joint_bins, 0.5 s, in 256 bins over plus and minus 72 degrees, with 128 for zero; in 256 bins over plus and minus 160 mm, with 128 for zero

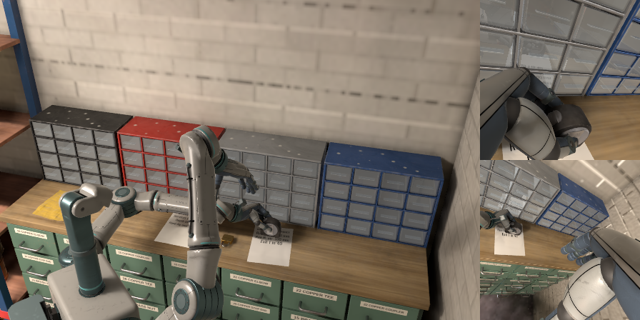R joints 152 30 93 66 -16 -141 90, 417 -119 1444, 0 0 -100, 99 14 0, 93, tips 15 -10 122, 21 103 119, 4 105 123, -13 105 119, -28 101 98. L joints 99 43 86 94 -118 -60 145, 719 75 1090, 51 -63 -58, -77 -63 1, 26, tips 14 -21 122, 22 -62 123, 4 -63 122, -12 -63 119, -27 -63 108. Torso joints 787. Camera -149 -976 2152, 49 71 -51, 82 -57 0

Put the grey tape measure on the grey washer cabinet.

128 128 128 128 128 128 128 255 128 128 128 128 128 128 128 128 128 128 128 128 128 128 128 145 133 135 126 157 113 114 31 128 128 128 128 128 128 128 128 128 128 128 128 128 128 128 128
